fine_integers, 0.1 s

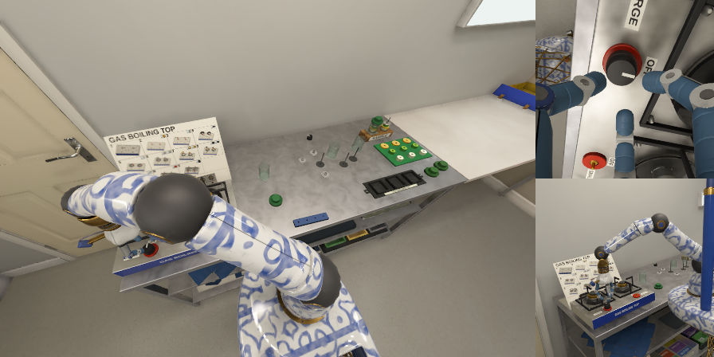R 346 457 1000, -1 1 -100, 97 -25 -1, 37, tips 0 -27 146, 23 13 147, -23 13 146. Base. Camera 13 128 1596, 61 -19 -77, -31 -95 0
34637,45742,100012,-24782,-19111,14,3725,0,-2686,14630,2296,1305,14673,-2293,1348,14639,0,0,0

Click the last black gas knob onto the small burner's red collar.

36789,42869,102183,-24953,-19244,-218,2897,0,-2286,14630,1796,1105,14673,-1893,1148,14639,0,-20,-1
